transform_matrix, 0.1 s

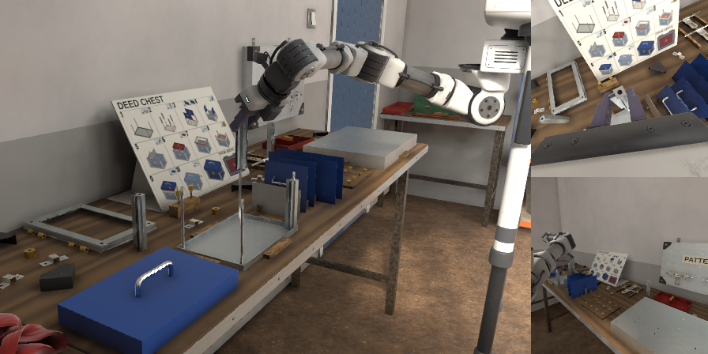R 679 542 234, 70 -21 -68, -27 -96 1, 26. Base. Camera 87 1513 445, 46 -84 -28, -88 -48 2
matrix: 0.662 -0.271 0.699 0.679 -0.177 -0.962 -0.206 0.542 0.729 0.012 -0.685 0.234; gripper: 0.026
base: 0.000 0.000 0.000

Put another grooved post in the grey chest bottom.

matrix: 0.662 -0.271 0.699 0.679 -0.177 -0.963 -0.205 0.543 0.729 0.012 -0.685 0.228; gripper: 0.000
